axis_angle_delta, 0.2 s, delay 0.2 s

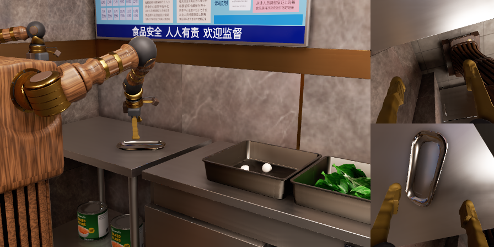R 571 -38 109, 32 25 -91, -71 -57 -41, 100. L 381 322 286, 0 0 -100, 0 -100 0, 100. Camera -622 -1225 536, 76 60 -24, 62 -79 0

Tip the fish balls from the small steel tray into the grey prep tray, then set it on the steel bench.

right position: -0.9 -0.6 2.1; rotation: -0.36 0.93 -0.01 0.4
left position: 0.0 0.0 0.0; rotation: -0.43 -0.88 0.19 0.1
